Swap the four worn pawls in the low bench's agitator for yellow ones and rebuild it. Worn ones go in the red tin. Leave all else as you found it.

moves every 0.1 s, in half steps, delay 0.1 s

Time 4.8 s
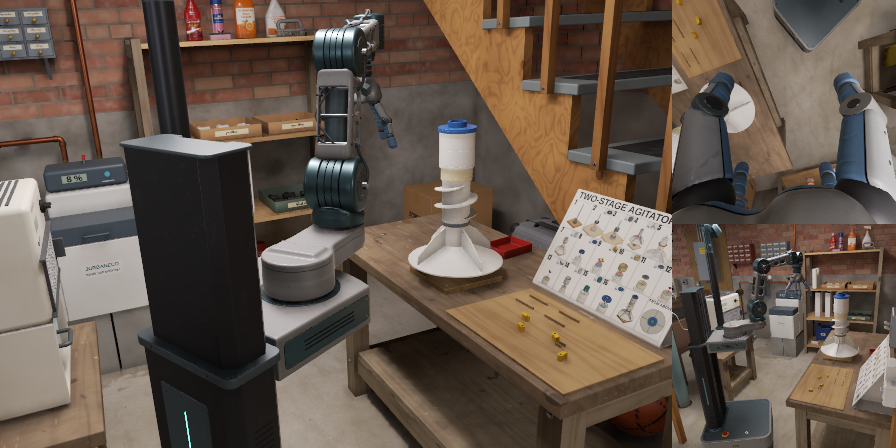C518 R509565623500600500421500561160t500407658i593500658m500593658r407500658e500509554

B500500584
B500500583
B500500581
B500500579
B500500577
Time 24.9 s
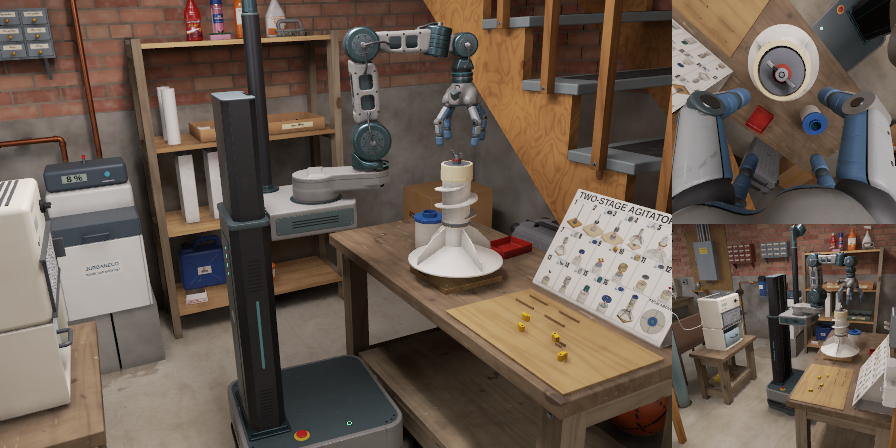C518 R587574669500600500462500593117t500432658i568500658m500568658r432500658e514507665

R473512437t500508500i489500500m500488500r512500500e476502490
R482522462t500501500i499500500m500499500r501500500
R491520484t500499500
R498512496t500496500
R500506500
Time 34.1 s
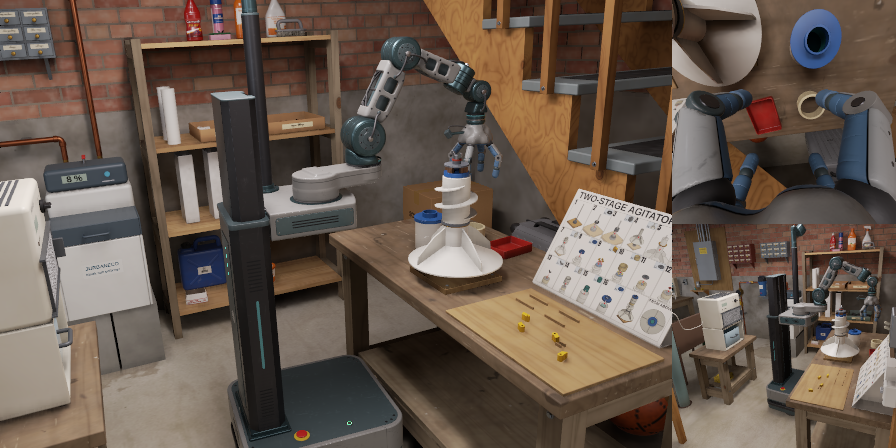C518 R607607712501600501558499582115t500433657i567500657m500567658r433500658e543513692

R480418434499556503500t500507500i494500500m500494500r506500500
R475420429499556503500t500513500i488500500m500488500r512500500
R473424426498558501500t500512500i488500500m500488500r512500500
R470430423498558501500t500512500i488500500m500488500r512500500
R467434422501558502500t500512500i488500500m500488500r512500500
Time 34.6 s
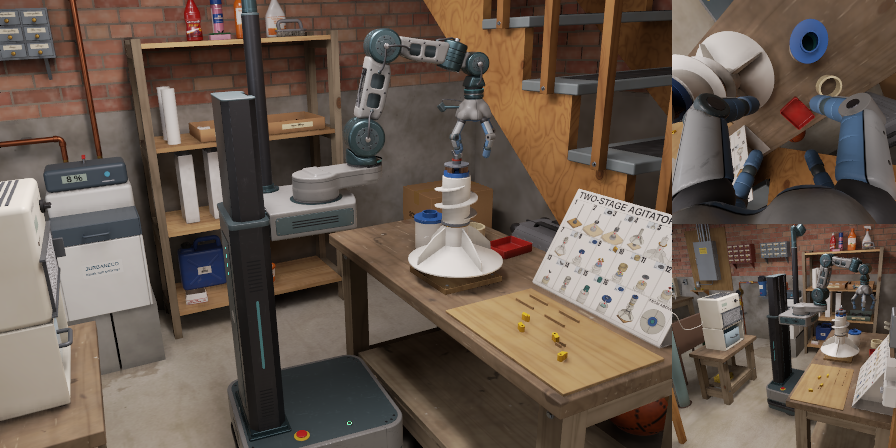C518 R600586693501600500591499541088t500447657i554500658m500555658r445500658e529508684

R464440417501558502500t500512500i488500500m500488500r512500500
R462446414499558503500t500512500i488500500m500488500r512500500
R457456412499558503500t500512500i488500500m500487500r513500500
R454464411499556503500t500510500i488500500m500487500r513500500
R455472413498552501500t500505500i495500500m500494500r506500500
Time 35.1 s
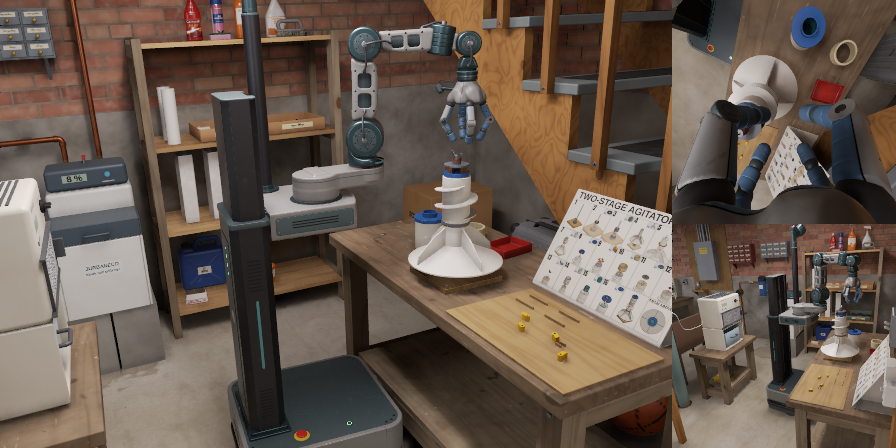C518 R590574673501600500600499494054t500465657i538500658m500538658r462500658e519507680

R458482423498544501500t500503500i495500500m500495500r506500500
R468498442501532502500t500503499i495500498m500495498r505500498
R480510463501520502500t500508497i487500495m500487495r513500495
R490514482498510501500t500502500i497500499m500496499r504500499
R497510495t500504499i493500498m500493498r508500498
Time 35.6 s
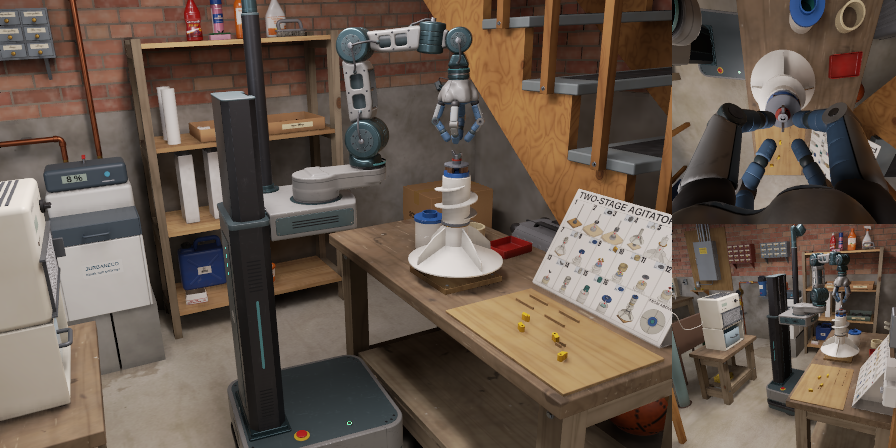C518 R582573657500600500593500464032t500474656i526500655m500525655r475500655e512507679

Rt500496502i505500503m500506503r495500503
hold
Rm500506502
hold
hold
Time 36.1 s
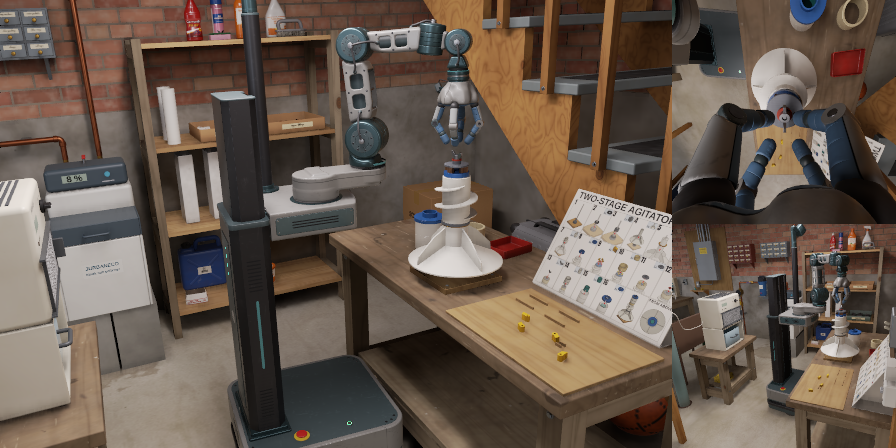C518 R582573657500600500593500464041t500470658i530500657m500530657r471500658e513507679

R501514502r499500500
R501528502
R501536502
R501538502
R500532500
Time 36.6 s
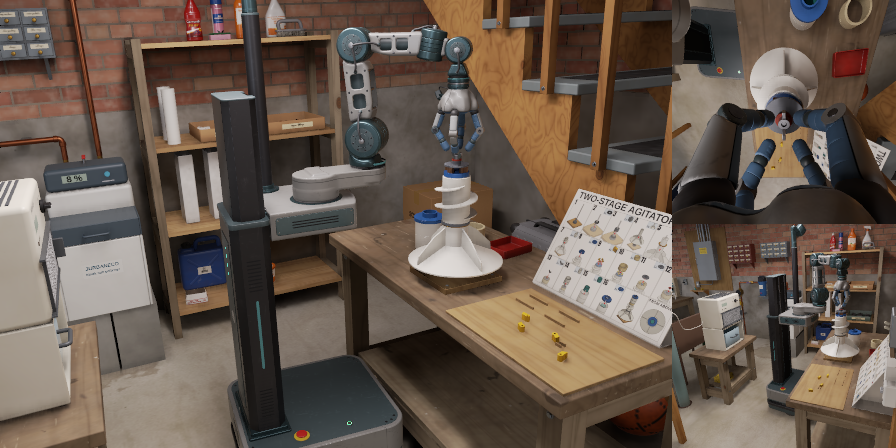C518 R582580658500600500593500464042t500470658i530500658m500531657r470500658e513507679

R500520500t500506500i494500500m500494500r507500500
R500510500t500512500i488500500m500488500r513500500
R500504500t500513500i488500500m500488500r513500500
Rt500513500i487500500m500488500r513500500
Rt500506500i494500500m500495500r506500500
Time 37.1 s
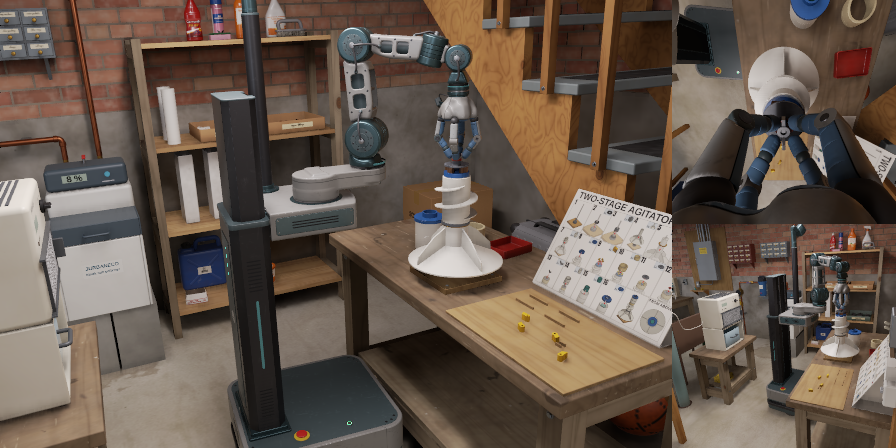C518 R582583658500600500593500464017t500483658i518500658m500518658r483500658e514507679

Rt500499499m500495500r501500500
R502502499500496500500t500506497i494500496m500495497r507500496
R502502499500476500500t500511495i487500493m500488494r514500493
R500500500500452500500t500516493i481500489m500483490r520500489
R502500499500424500500i481500489m500483490r520500489
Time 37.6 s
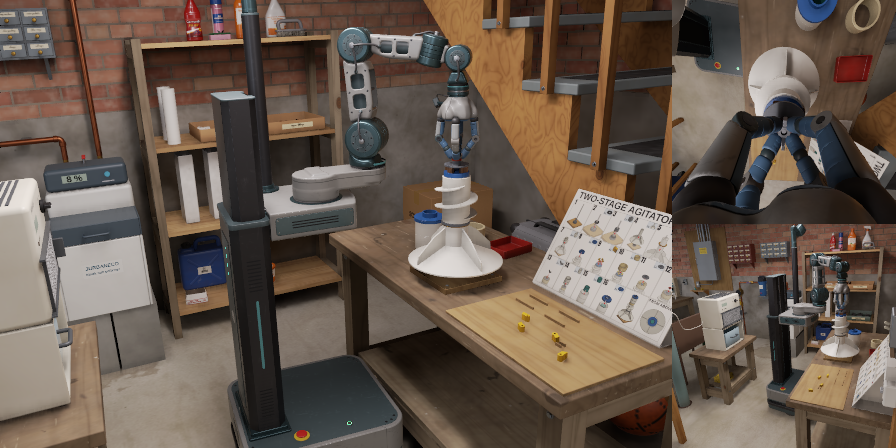C518 R582583658500600500598500481012t500484658i516500658m500516657r485500658e513507678

R502500499500404500500m500482490
R502498499500396500500m500483490
R502498499500396500500i481500490
R500498500500414500500e498500488
R500498500500436500500t500510495i485500493m500487493r514500492
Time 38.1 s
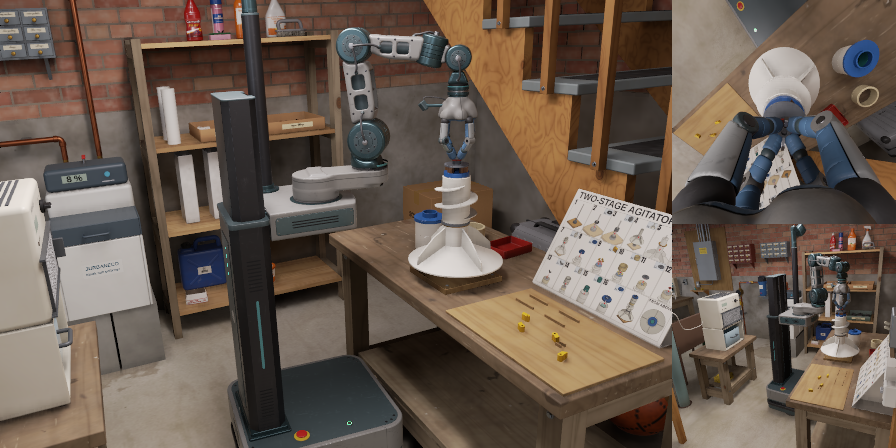C518 R582583658500600500577500564012t500485658i516500658m500516657r485500658e512507673

Rt500503499i495500498m500495498r505500498
R500496500500498500500t500499500i501500500m500501500r499500500
Rt500497500i503500500m500503500r497500500
Rt500495499i505500499m500505499r495500499
Rt500483499i516500499m500516500r483500499
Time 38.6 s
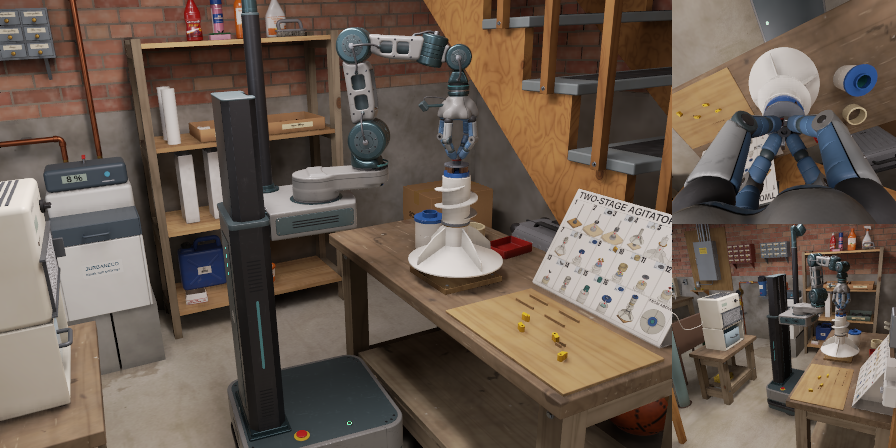C518 R582583658500600500569500572019t500481658i520500658m500519657r482500658e512507673

Rt500474499i526500499m500526500r473500499
Ri521500500
R496500502m500513500r487500500
R492498507t500497500
R487498514
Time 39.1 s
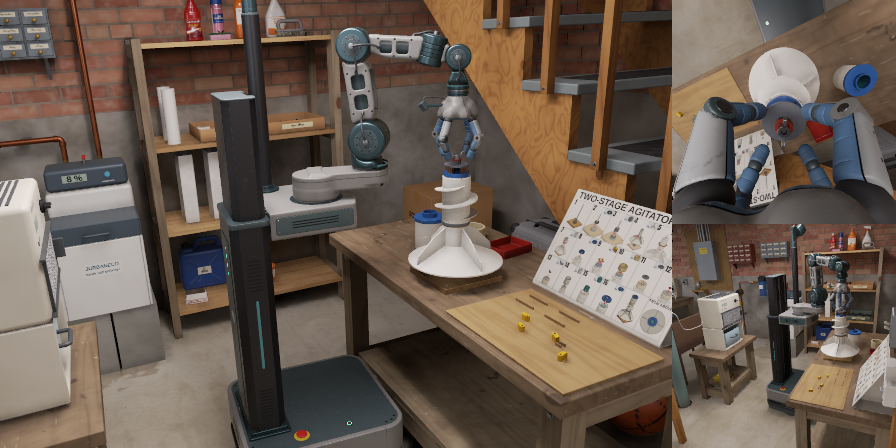C518 R581583658500600500569500572069t500456657i544500658m500544658r456500657e511507673

R481498519
R485496522500504500500
R500498525500508500500
R508500532501512502500
R507500542501516502500
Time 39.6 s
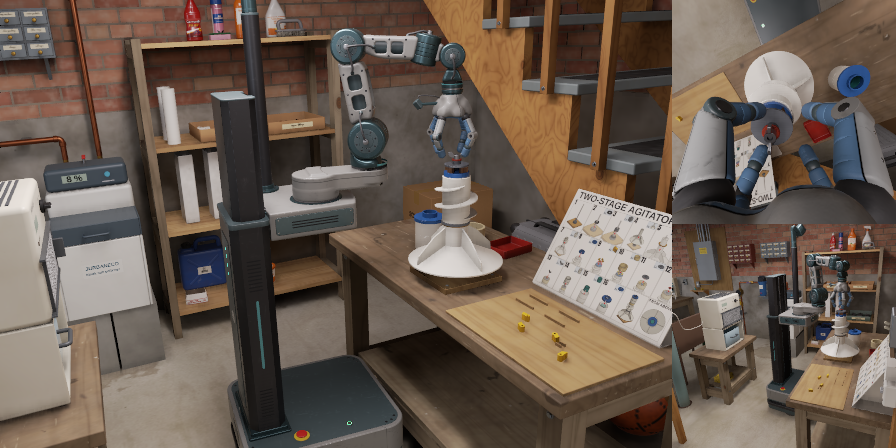C518 R579582664500600500573500568070t500456657i544500658m500544658r454500658e509508676

R493500545500520500500
R477500538500520500500
R467498523502520499500r505500499
R464498501502520499500
R468500483500522500500r507500499
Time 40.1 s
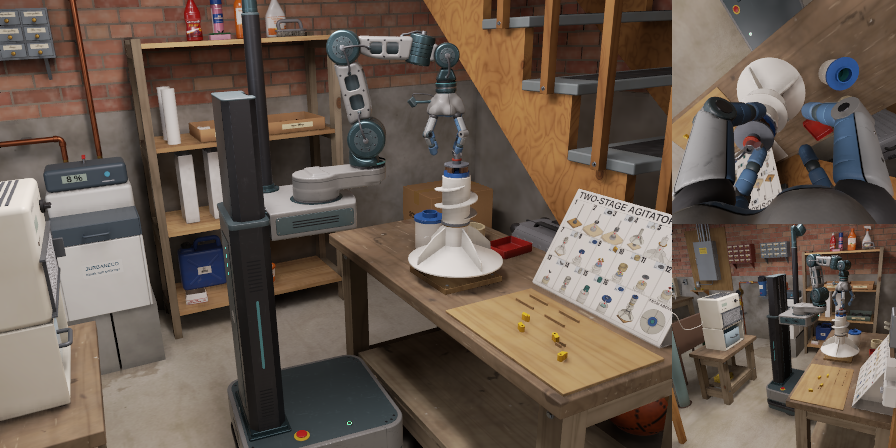C518 R575582672501600500583499555070t500456657i544500658m500544658r452500658e504508679

R481500465501524502500r506500499
R500500459501524502500
R521500459501522502500
R536500469500522500500r496500501
R549500485500522500500r492500502
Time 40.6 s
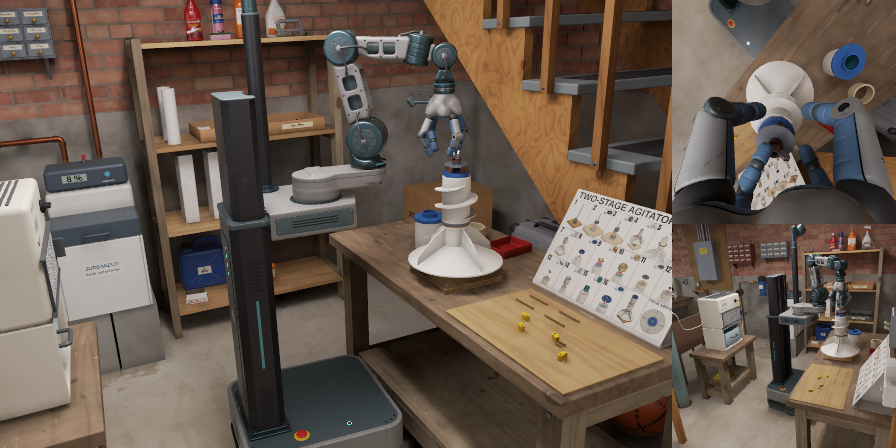C518 R575582664500600500594500535070t500456657i544500658m500544658r464500656e506508679

R552500504500522500500r490500502
R549502523499520498500r489500502
R536502537499520498500r492500501
R515500544499520498500
R495498541500520500500
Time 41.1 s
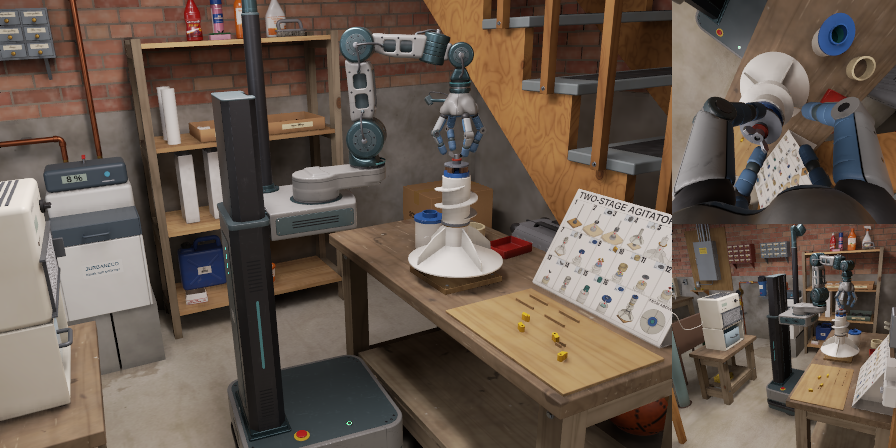C518 R585582670500600500599500515070t500456657i544500658m500544658r449500658e514507679

R479498532502520499500r504500500
R468500517502520499500r507500499
R459500495501522502500r509500499
R462500475501524502500r507500499
R481500460501524502500r504500500
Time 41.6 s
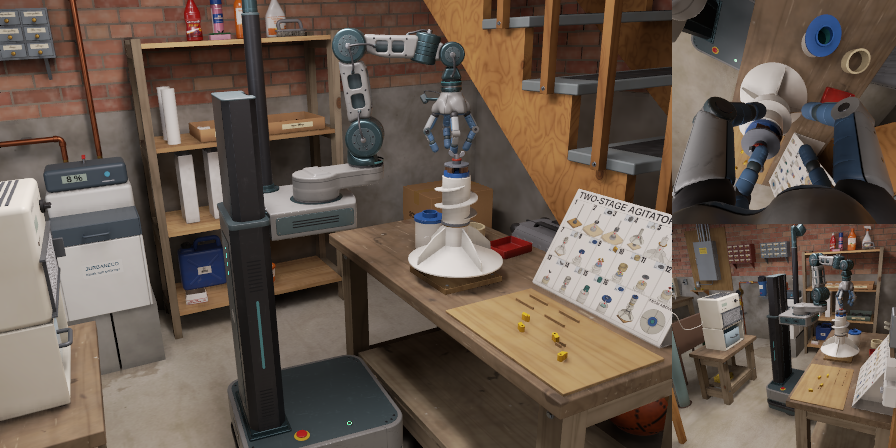C518 R578581672501600500600500497070t500456657i544500658m500544658r458500657e507508682

R503502455501524502500
R523502455500522500500r496500501
R539500467500522500500r493500502
R549500482500522500500r491500502
R547502495499516498500r491500502
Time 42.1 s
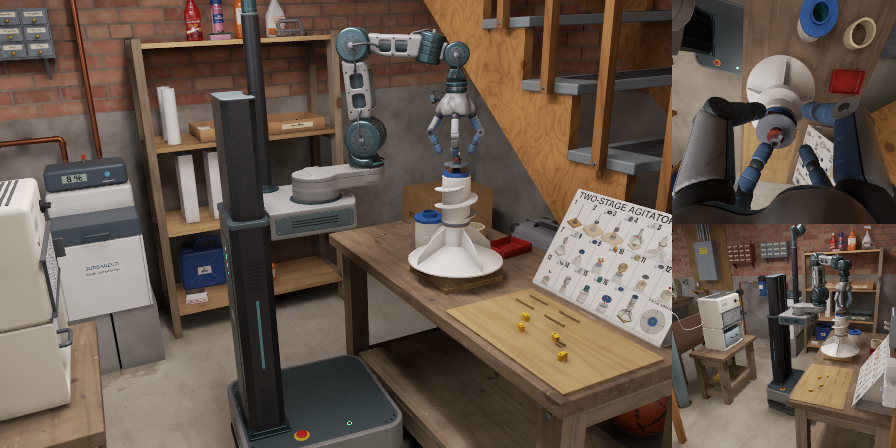C518 R583581664499600500597501478070t500456657i544500658m500544658r459500657e512507680

R528502501
Rr499500500
Rr501500499
R500498500500500500500r503500499
hold
R500500500r504500499
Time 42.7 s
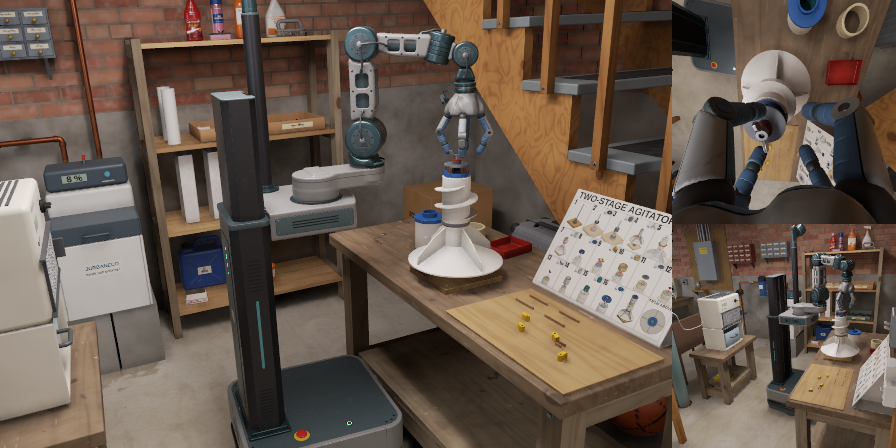C518 R588582663500600500596500472070t500456657i544500658m500544658r451500658e518507679

R507500508500504500500r505500499
R520500521500512500500r506500499
R524500535500518500500
R511500542500520500500r507500499
R492498536500520500500r508500499
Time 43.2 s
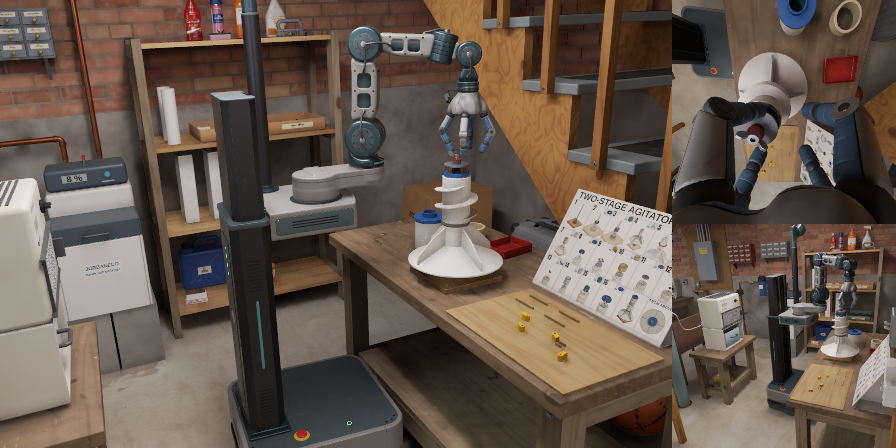C518 R591582668500600500593500463070t500456657i544500658m500544658r452500658e521507680

R476498527500520500500
R466500509500522500500r507500499
R463500491502522499500
R470500471502522499500r499500500
R483500457501522502500r496500501
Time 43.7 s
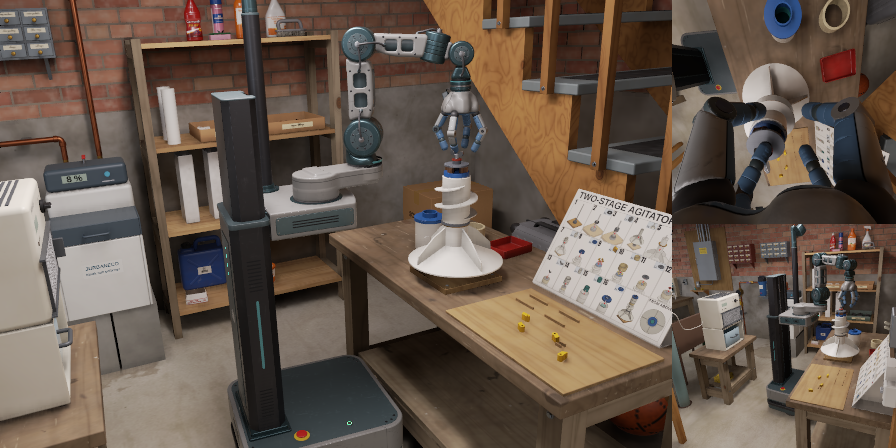C518 R585581671501600500584500446070t500456657i544500658m500544658r463500656e513507683

R501500452501522502500r493500501
R523500454500522500500r491500502
R538500461500522500500r489500502
R549502478500520500500r486500503
R553504496499520498500r489500502
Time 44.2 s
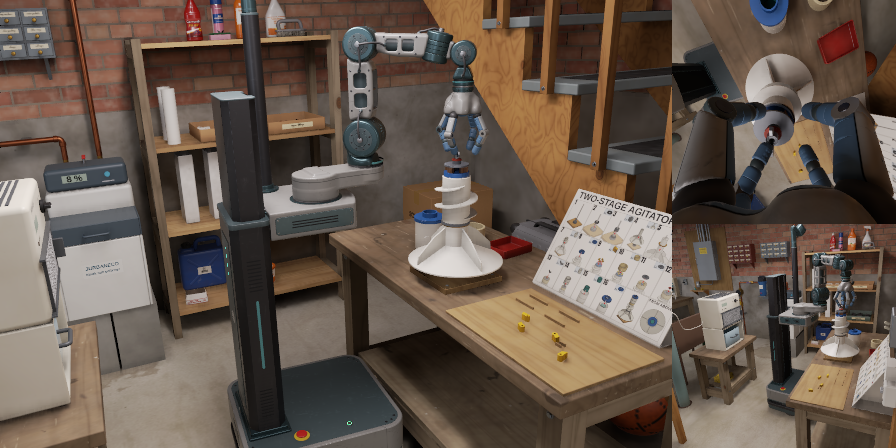C518 R588581661499600500571501430070t500456657i544500658m500544658r457500657e521507679

R544500517499520498500
R526498531499520498500r501500500
R508500536499520498500r505500500
R490500535499520498500r508500500
R466502530501522502500r509500499
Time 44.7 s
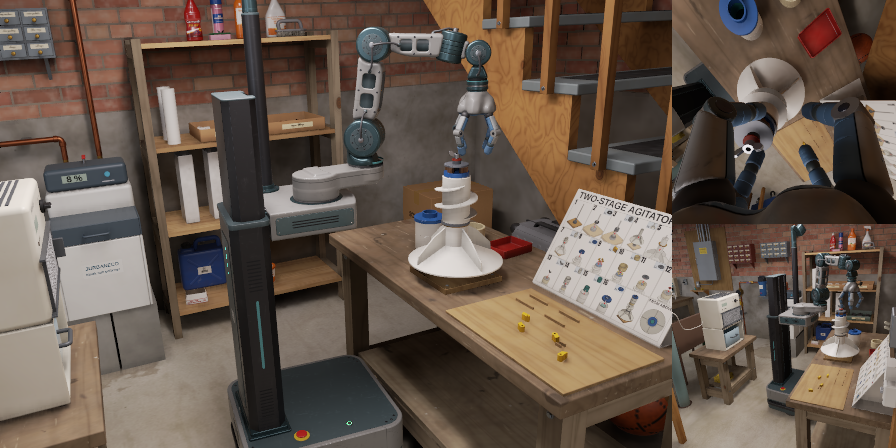C518 R597581665501600499557499418070t500456657i544500658m500544658r449500658e525507681

R458500514502524499500r505500499
R459500488502522499500r503500499
R468500470500522500500r499500500
R479500461500520500500r495500501
R490500465500514500500r493500502
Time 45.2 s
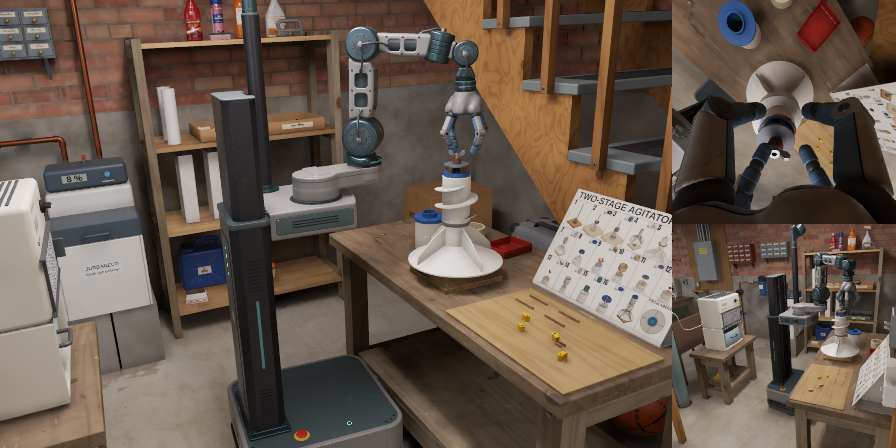C518 R588581665501600500542500409070t500456657i544500658m500544658r462500656e518507683

R500500470501510502500r492500502
R504500482r493500502
R504500491500502500500r495500501
hold
hold
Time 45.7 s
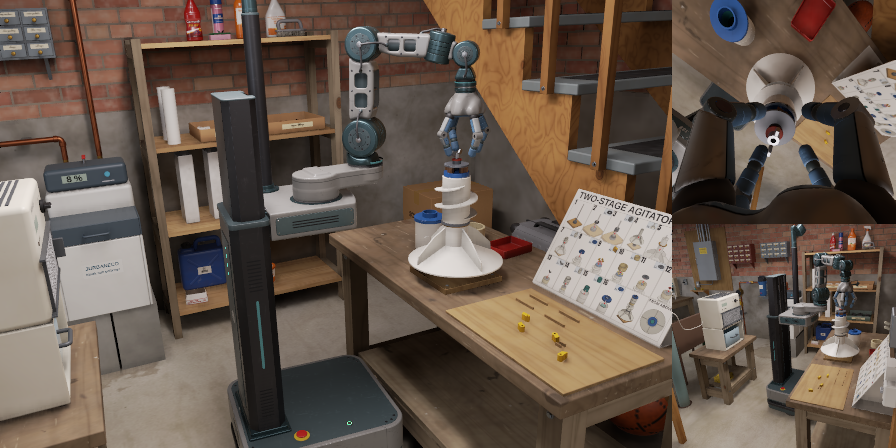C518 R587581660500600500533500406070t500456657i544500658m500544658r453500658e519507681

hold
Rr501500499
hold
Rr502500499
hold
R496500497500508500500r503500499
R485502494500524500500
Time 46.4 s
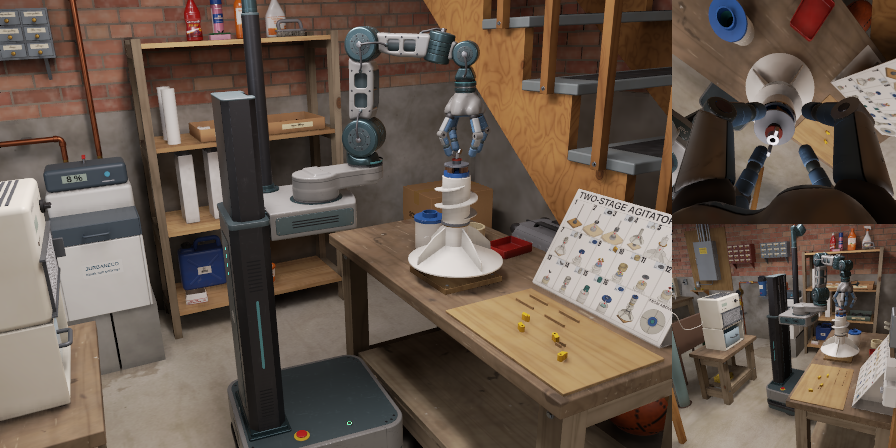C518 R587581659500600500533500405070t500456657i544500658m500544658r453500658e519507681

R477502492500538500500r503500500
R476502493500544500500r501500500
R481504494498536501500t500510500i489500500m500489500r509500500
R491504496498518501500t500512500i488500500m500488500r511500500
Rt500512500i488500500m500487500r511500500
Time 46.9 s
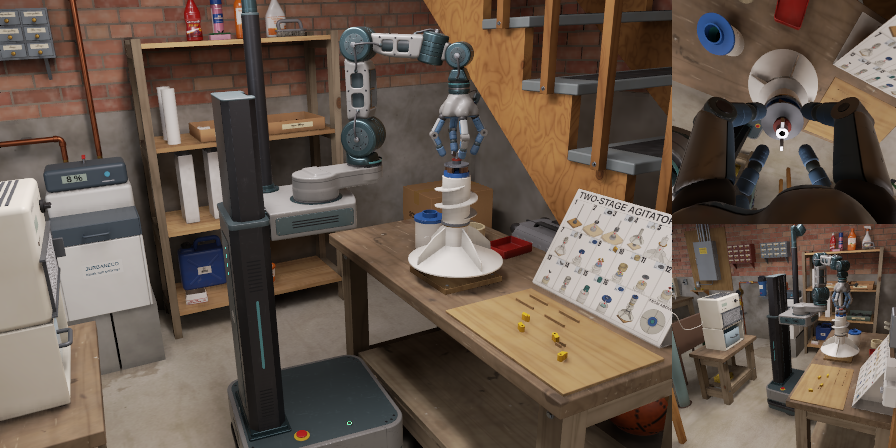C518 R582582658500600500502500400059t500461657i540500658m500539658r460500657e515507683

Rt500512500i487500500m500487500r511500501
Rt500512500i488500500m500487500r511500500
Rt500512500i487500500m500487500r512500500
R500500500500488500500t500512500i487500500m500487500r513500500
R500500500500466500500i489500500m500494500r512500500
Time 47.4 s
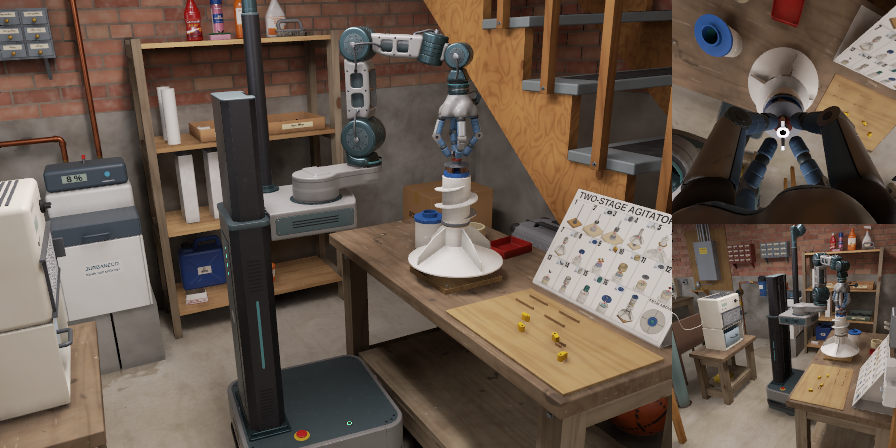C518 R582582657500600500502500400021t500480658i521500658m500520658r477500658e515507683

R500500500500440500500t500500499i494500500m500494500r505500500
R499500498500416500500t500503498i496500498m500495498r503500498
R499502498500400500500t500508496i489500494m500488494r510500494
R499502498501394502500t500513495i483500490m500482490r517500491
R499500498501394502500t500514494i480500489m500480489r519500490
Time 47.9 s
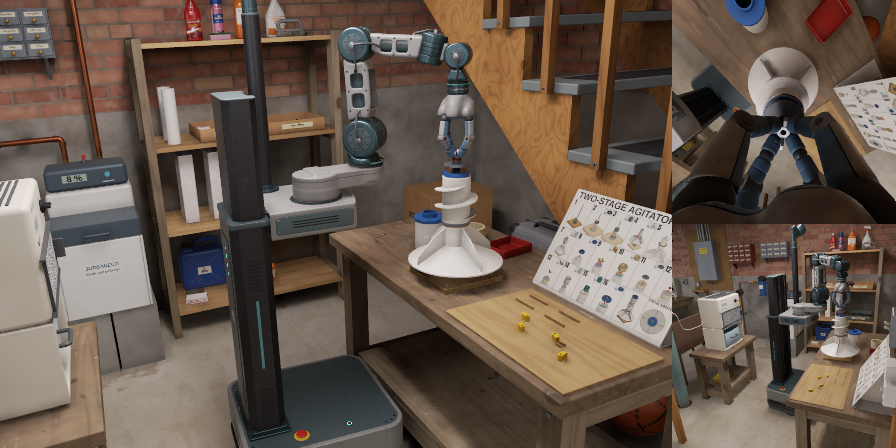C518 R582582658501600500558499419013t500483657i516500658m500516658r482500658e514507682

R501500497500394500500i481500489r518500490
R501500497500394500500m500480489
R501500497500396500500e498500488
R501500497500396500500
R501500497500394500500
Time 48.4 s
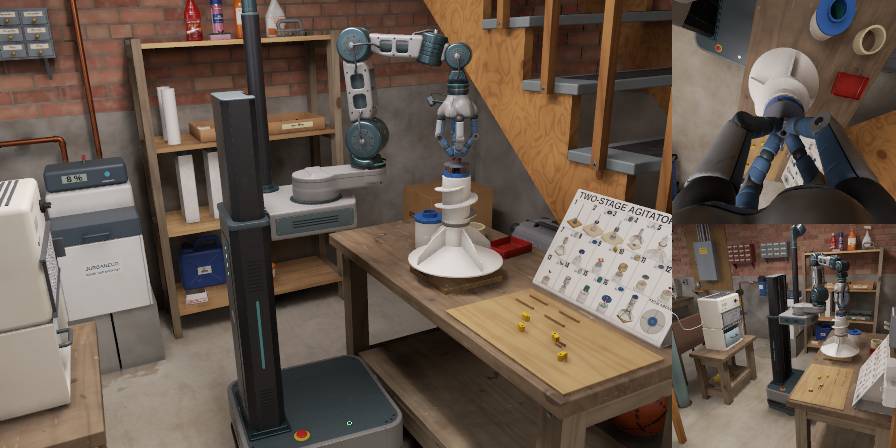C518 R582582658500600500599500514012t500484658i515500658m500515658r483500657e513507677

R501500497500402500500
R501500497500422500500
R502494499500448500500
R502484499500476500500
R502476499
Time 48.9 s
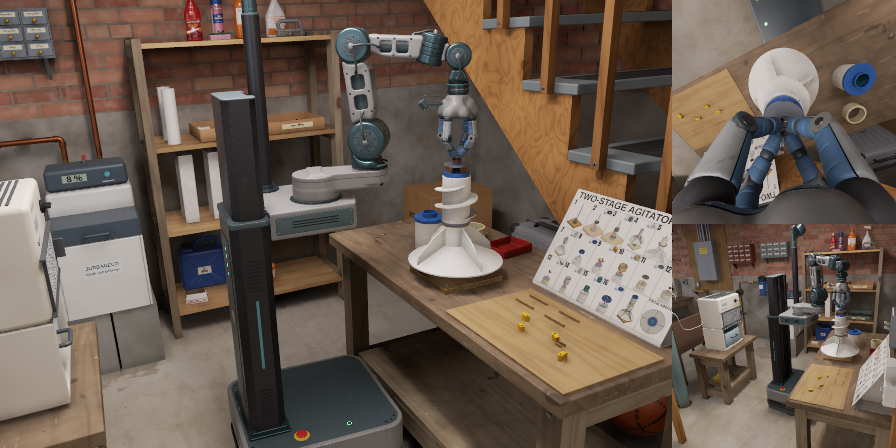C518 R582581658500600500566500575012t500484658i515500658m500515658r483500657e512507673

R500474500
R500478500
R500486500500500500500
R500492500
R500498500
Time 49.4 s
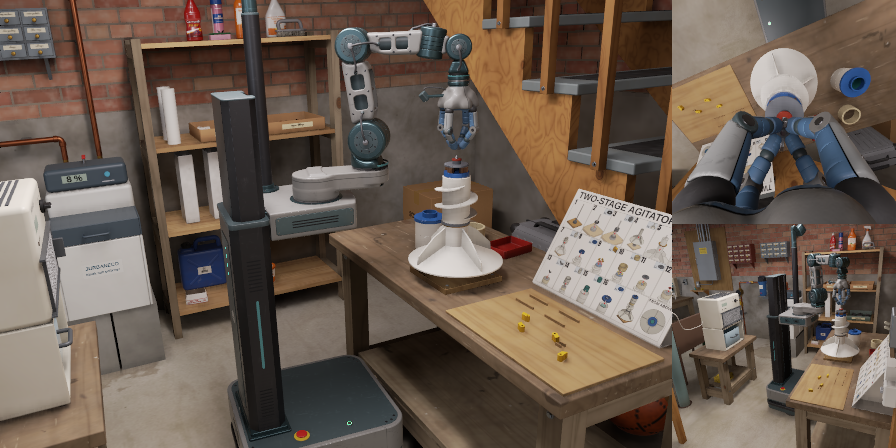C518 R582576657500600500566500575012t500484658i515500658m500515658r483500657e511507673

hold
hold
hold
R488492511
R473486526
R452494546
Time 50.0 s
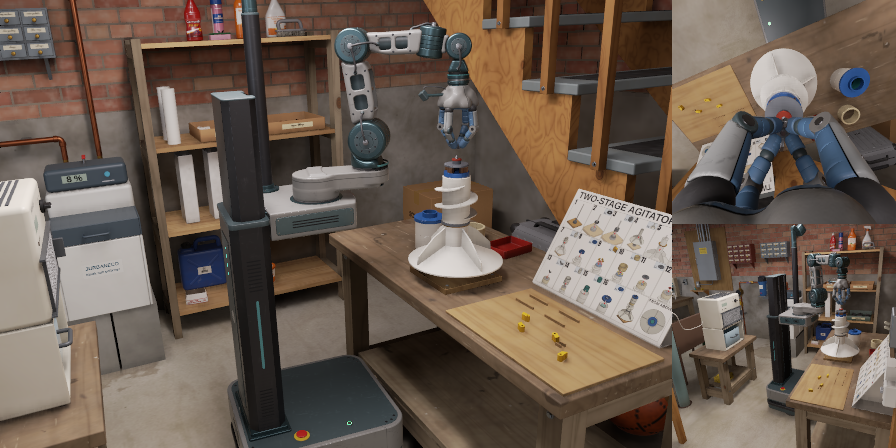C518 R581575658500600500566500575012t500484658i515500658m500515658r483500657e510508673

R437512560
R433540561
R437564555
R443578549
R451582543e459516518
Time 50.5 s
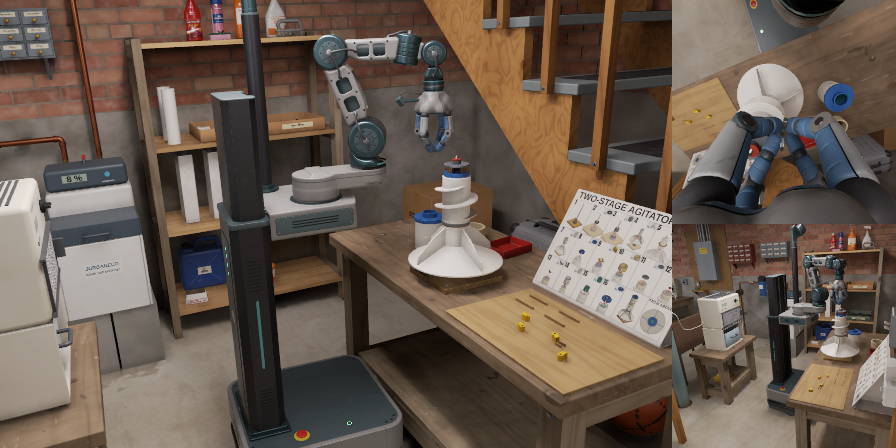C518 R564585674500600500566500575012t500484658i515500658m500515658r483500657e491513679

R464564531e475510513
R478544519e489500526
R486534512e500490559
R484534513e509482584
R483534514t500512494m500480488r517500491e511482574
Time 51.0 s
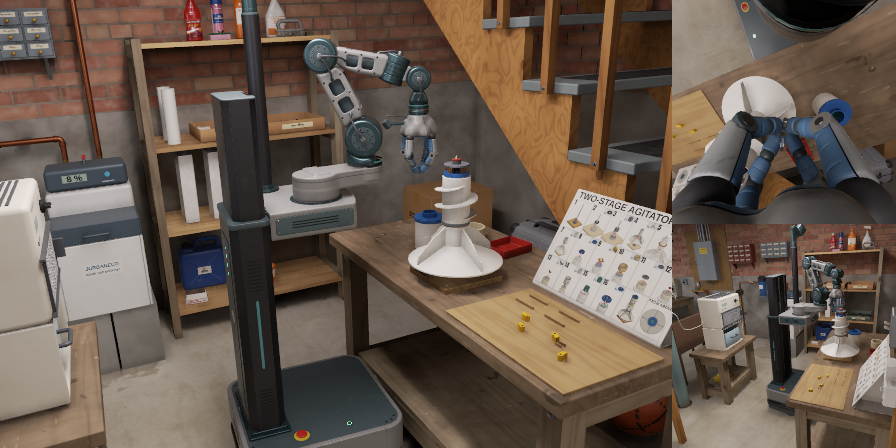C518 R557598680500600500566500575012t500485658i515500658m500515658r483500657e488513687

R481544515e516480559
R476560518e522476549
R468576524e527480533
R464588526e534488516
R464596526
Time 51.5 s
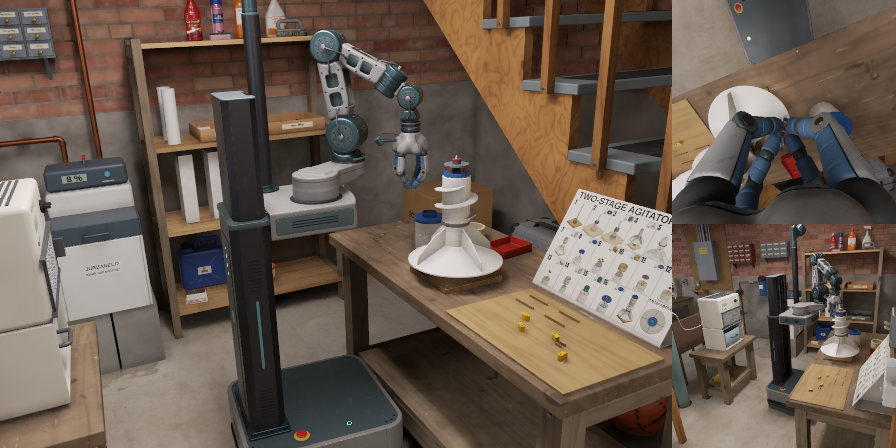C518 R550616686500600501566500575012t500484658i515500657m500515658r483500657e496507702

R465600528
R467600527
R466600525e560538488
R468602524e556552490
R468602524e553564494
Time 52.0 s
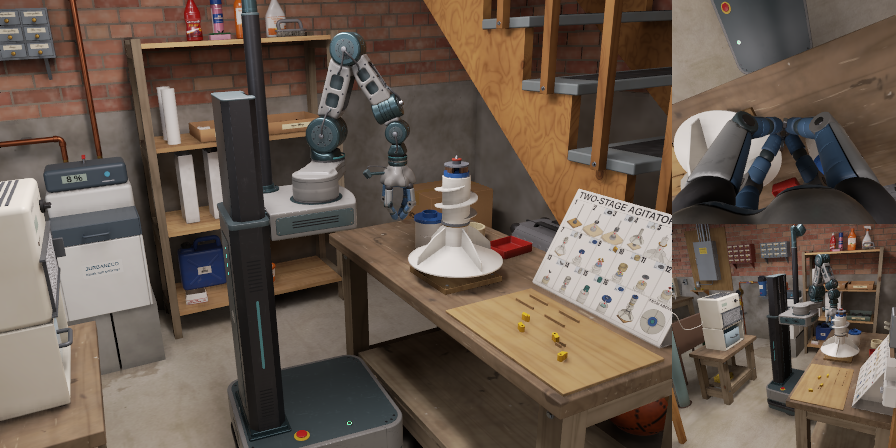C518 R540643693499600501566500575012t500484658i514500657m500515658r483500657e512514699

R472602524e549574498
R477594520e535574501
R481584515e538570502
R490568508e538558500
R499552503e533544498
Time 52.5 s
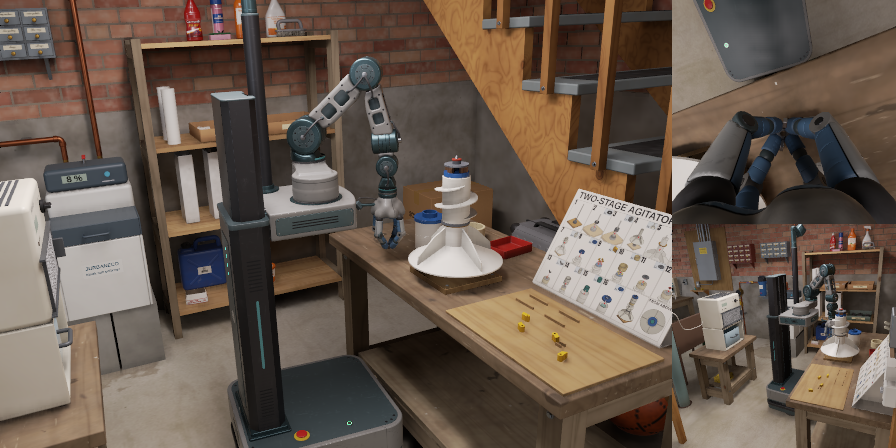C518 R534668698500600500566500575012t500484658i514500657m500515658r483500657e524533699

R498532501e524530498
R498516501t500509496i487500493m500484492r513500494e518514499
Rt500503499i495500498m500495498r505500498
Rt500499500i501500500m500501500r499500500
R500498500t500497500i503500500m500503500r497500500
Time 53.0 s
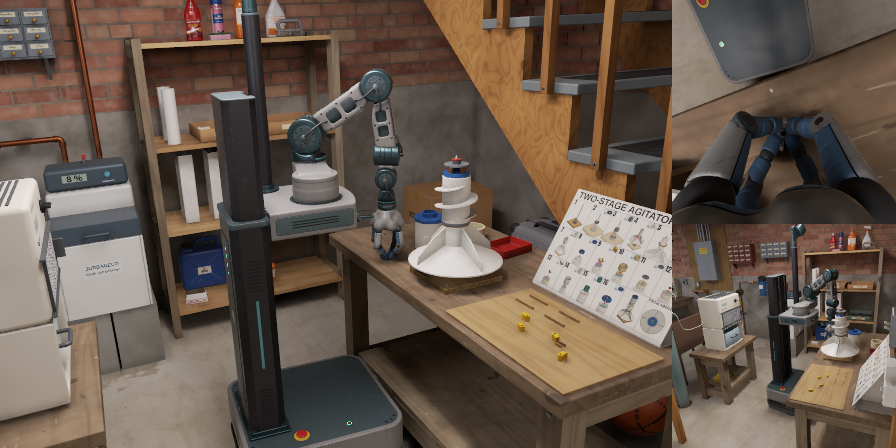C518 R534675698500600500566500575013t500484658i515500658m500516658r482500658e528537699

Rt500495499i505500499m500505499r495500499
Rt500485499i516500499m500516499r485500499
Rt500488500i514500500m500513499r489500500
Ri509500500r493500500
Rm500502500r499500500
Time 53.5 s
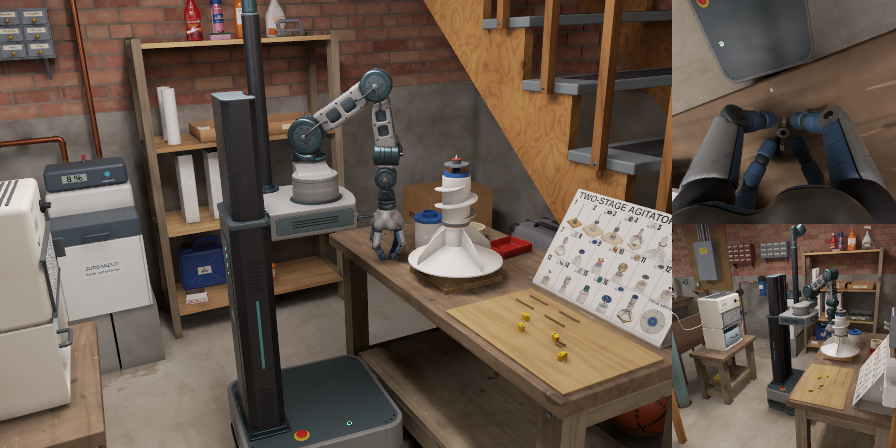C518 R534674698500600500566500575041t500470657i529500657m500530658r469500657e528537699

R500496500
R500480500
R501460497t500494500i506500500m500506500r494500500
R506432490500504500500t500482500i518500500m500518500r482500500e445440500
R508410482500508500500t500477500i524500500m500524500r476500500e419428498
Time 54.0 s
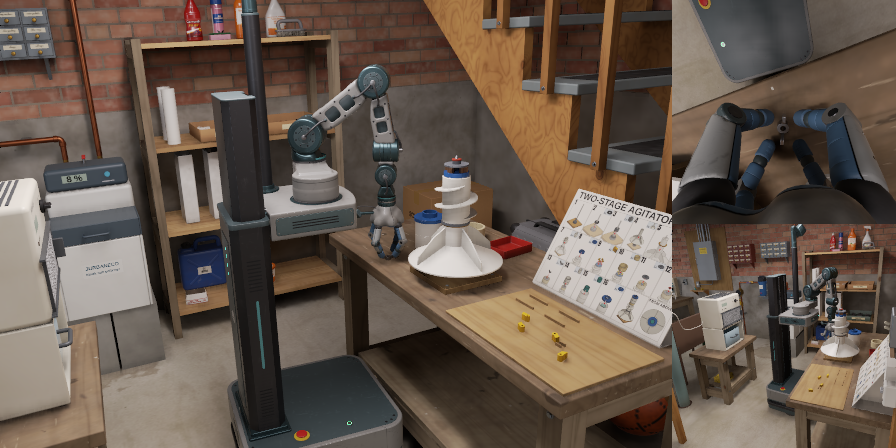C518 R534668698500600500566500575049t500466658i533500657m500534658r466500657e522530699

R513398474500510500500e414430497
R517396468501512502500
R522396465501512502500
R522396465500512500500
R522394465498514501500
